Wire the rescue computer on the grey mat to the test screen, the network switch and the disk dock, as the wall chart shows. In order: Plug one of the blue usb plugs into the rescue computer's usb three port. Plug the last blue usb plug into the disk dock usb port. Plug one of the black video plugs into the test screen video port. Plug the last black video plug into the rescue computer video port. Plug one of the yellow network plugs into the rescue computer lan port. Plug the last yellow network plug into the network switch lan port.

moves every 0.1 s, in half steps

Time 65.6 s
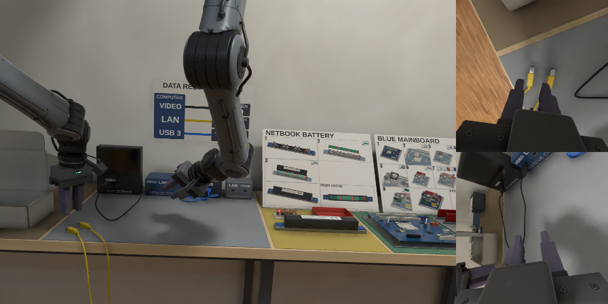C512 R459581485436554555571569514027e491491396 L397590459491599505551500586026e381487385

L500500500e492502502
hold
hold
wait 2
L500500502
hold
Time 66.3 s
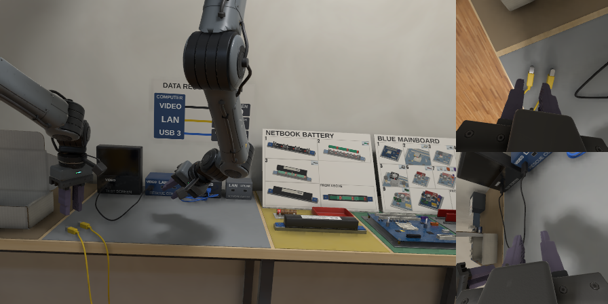C512 R459581485436554555571569514027e491491395 L397590459491599505551500586026e380487385

hold
hold
L498508502
L494516502500498500500
L490526503500496500500
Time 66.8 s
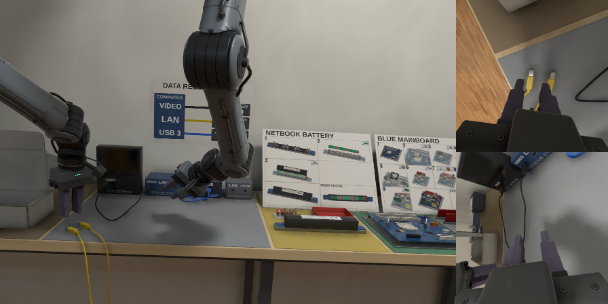C512 R459581485436554555571569514027e491491395 L396592459491599505550500586026e381488386

L488534503500496500500
L488536503500496500500
L492536502500496500500
L494532502
L498524502
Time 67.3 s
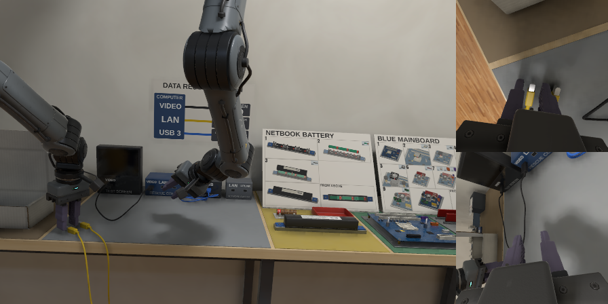C512 R459581485436554555571569514027e491491395 L394602460491599505548500588026e384490390

L500516502
L500510500500500498474
hold
L498502498500500500500
L500500500
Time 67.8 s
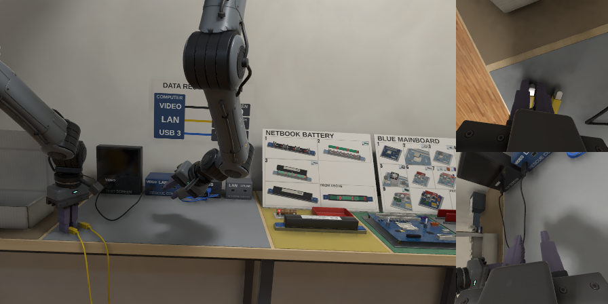C512 R459581485436554555571569514027e491491395 L394604460492600505548500588011e385490391

hold
hold
L500498500
L500490502
L504480504502502498500
L517470513506512494500
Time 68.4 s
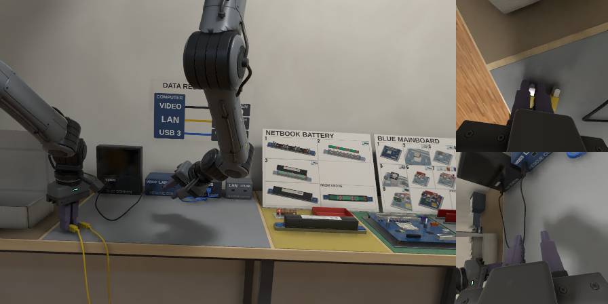C512 R459581485436554555571569514027e491491396 L394601461492600506548499588011e384490390

L533466526511522489500
L552472541519534481500
L567480552523542475500
L575482556526546473500e485506509
L577482558528550472500
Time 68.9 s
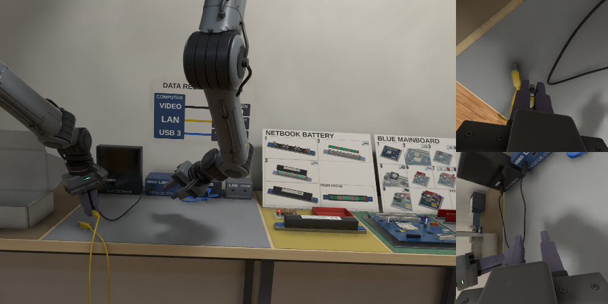C512 R459581485436554555571569514027e491491395 L409594472514597522572475565011e382489388

L579482559528550472500
R498500500 L579482557528550470500
R490500499 L579482555528550470500
R478500501 L575480552528550472500
R468500500 L573480550526548471500
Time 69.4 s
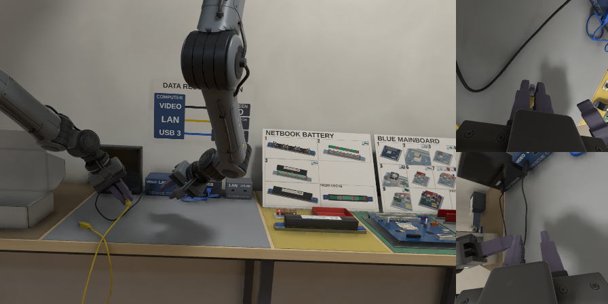C512 R457581485436554555571569514027e490491395 L430589487551581530581443517011e377494402

R464500500e492496496 L569482548524544473500
R466500498e500496494 L552486535519534481500
R474500499e502498496 L533490522513522487500
R486500497 L516496509504510492500
R496500500
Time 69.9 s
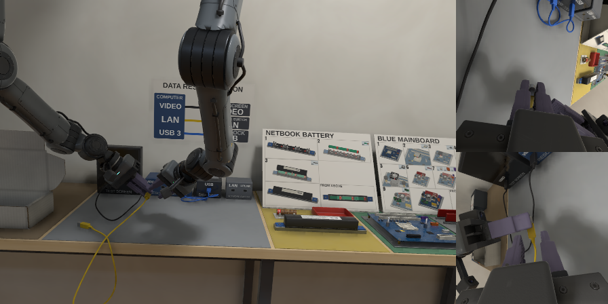C512 R449581485436554555571569514027e489490394 L442586495570567524571431487011e375497418

hold
hold
R492508500
R484516497500498500500
R474522499
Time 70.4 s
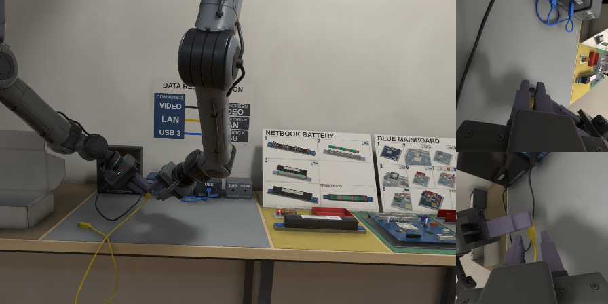C512 R447582484436553555570570515027e489490396 L442586495570567524571431487011e375497419

R470528502
R471526512
R475520517500498500500
R483512515
R491508510
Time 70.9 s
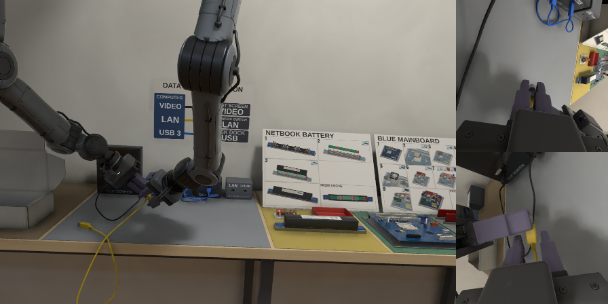C512 R440588487435553554570570516027e487493403 L442586495570567524571431487011e375497419

R496504504
hold
hold
R500500500500500500473
hold
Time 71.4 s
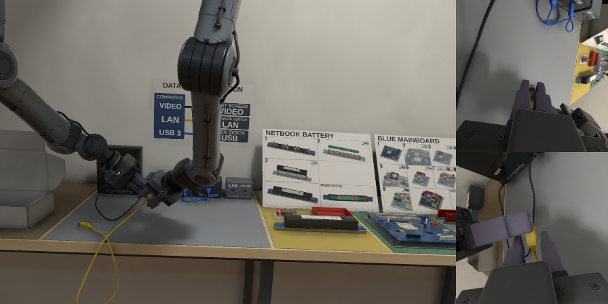C512 R440589488435553554570569516027e487493404 L442586495570567524571431487011e375497419

hold
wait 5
L500500500500500500511
hold
hold
hold
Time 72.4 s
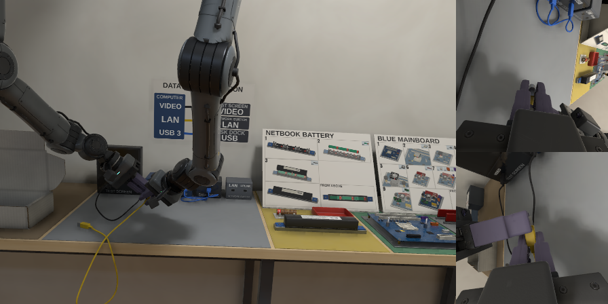C512 R440589488435553554570569516013e487493404 L442586495570567524571430487012e375497419

hold
hold
L496494500
L486486497
L469482490498494504504
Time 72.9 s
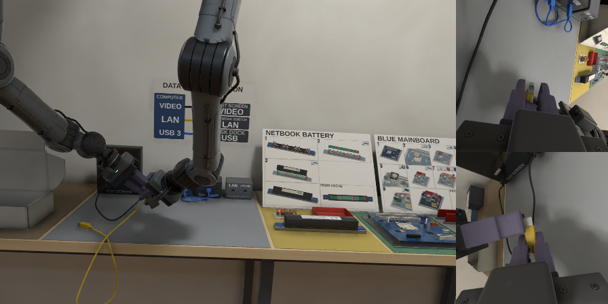C512 R440589488435553554570570516013e487493404 L440584494570567525571431487026e374497417

L453482481491484510500
R500500500e508500496 L459486482491484510500
Re528502494 L482492491496492504500
Re546504495
Re550504497
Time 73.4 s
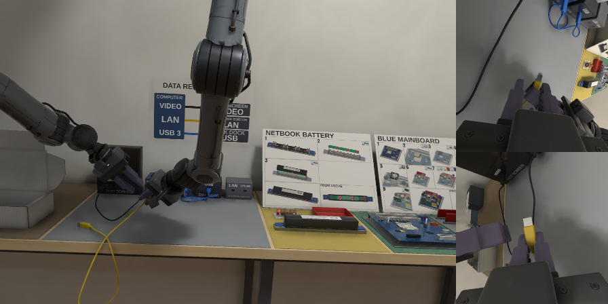C512 R440589488435554554570569516013e493494403 L434581492564572527575434497026e372495408

R502500500e550502501
Re550502505
R500500500502500498500e550502509
Re549500513
R500498500e547500517
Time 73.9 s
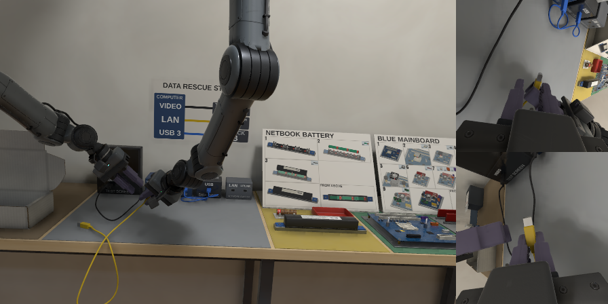C512 R440589488435554554571569516013e507494405 L434581491564572527575434497026e372495408

R502500502e543500518 L498500500500498502500
R501502510498502494500e525502515 L481506489491484510500
R503504522495502486500 L460512472479466519500
R502508542494504472500 L446516461474454527500
R506512564490506457500 L444516461474450529500
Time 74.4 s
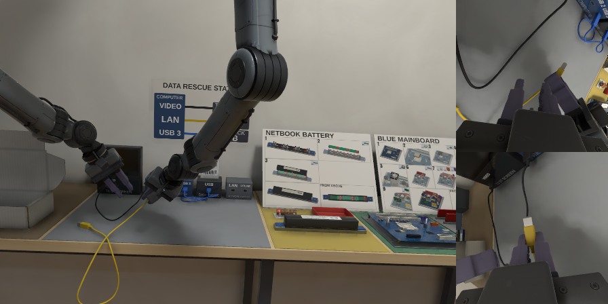C512 R441590495446565554581557512013e511495409 L425584485544584530581448527026e376493398

R505512580487506447500 L444514461472450528500
R509512585487506443500 L442516459472450528500
R509510585487508443500 L442516459472450528500
R510512579487508447500 L444514455472450528500
R506516570488506455500e438492601 L446512457474452529500
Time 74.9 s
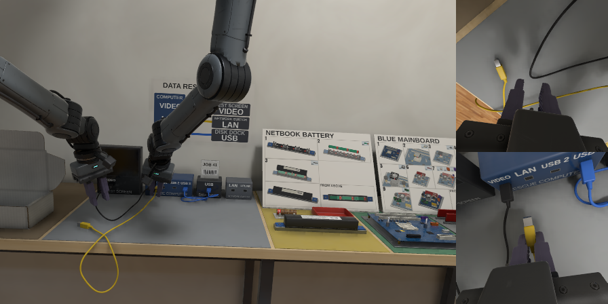C512 R443594517488588546599513502013e495497428 L409588474509598518567481572026e382489389

R507520558492504467500e448486597 L450512457474456527500
R506518538495502480500e462484570 L462510466479464521500
R503516520 L475506477485476515500
R500512506 L487504487491488510500
L494502496498496504500
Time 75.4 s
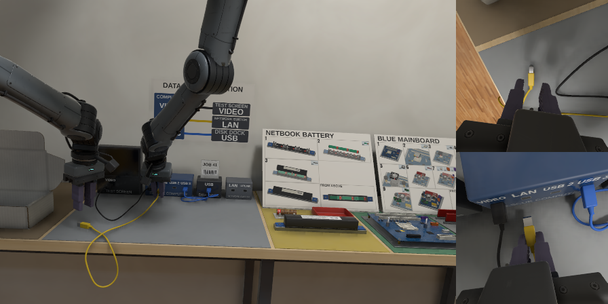C512 R444598525500590544600500500013e486494444 L402590467492600505549500587026e381491393

hold
hold
hold
hold
R500500502e512500509
Re517500513
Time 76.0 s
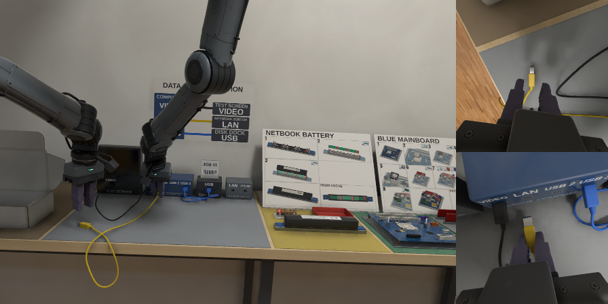C512 R444598525500590544600500501013e487494445 L401590467491600505549500587026e381491393

R504500504
R504500506
R503500514
R503502524
R502500528
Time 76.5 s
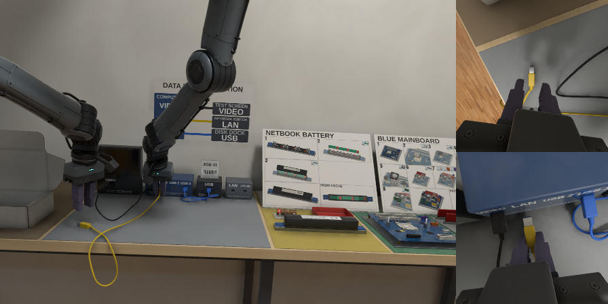C512 R445599529500590544600500501013e488493448 L402590467491600505549500587026e381491393

R501500524
R501500522
R499500520
R499498522
R501496526
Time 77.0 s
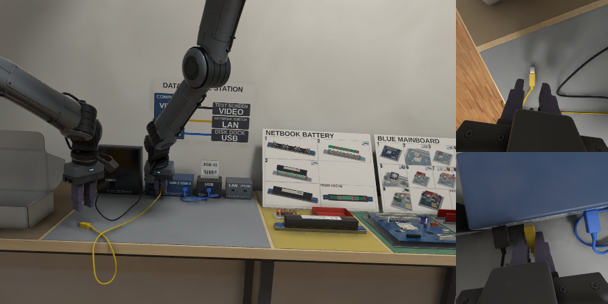C512 R445599533500590543600500501013e485491454 L402590467491600505549500587026e381491393

R501496526
R500496528
R500496528
hold
hold
hold
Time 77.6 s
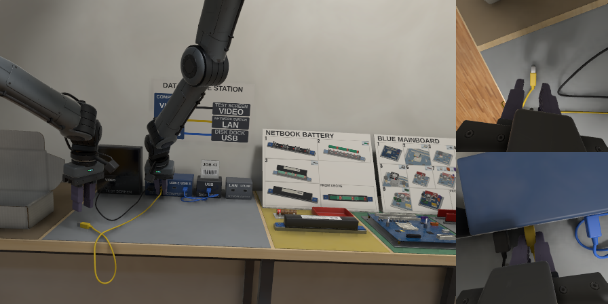C512 R445599535500590543600500501013e483489456 L402590466491600505549500587026e381491393

R501498516
R499498510
R500500502
R500500498
R500500496
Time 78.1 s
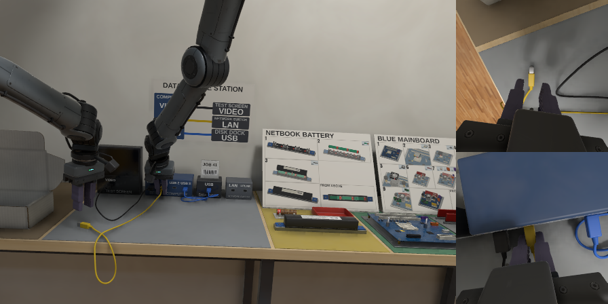C512 R445599535500590543600500501013e484490455 L402590467491600505549500587026e381491393

hold
hold
R498500496500500500511 L498508500500496500500
L494516502500490500500
L490524503500486500500
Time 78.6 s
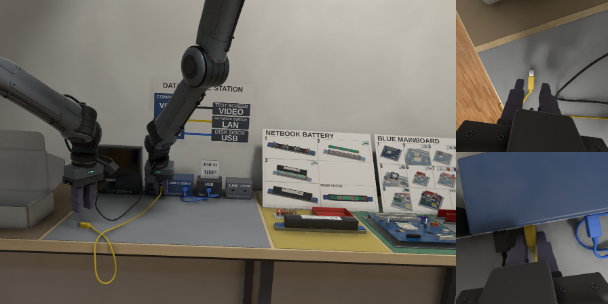C512 R445599534500590543600500501024e484490455 L401592468491600504544500590026e383491393

L488534503500482500500
L490538503500482500500e517506517
L492536504500486500500
L494530502
L498524500500498500500
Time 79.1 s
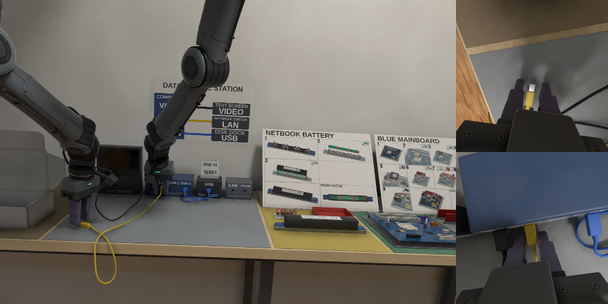C512 R445599534500590543600500501024e484490455 L398601468491600503534500594026e387492398

L500516500
L498510502500500500474
hold
L500502500
hold
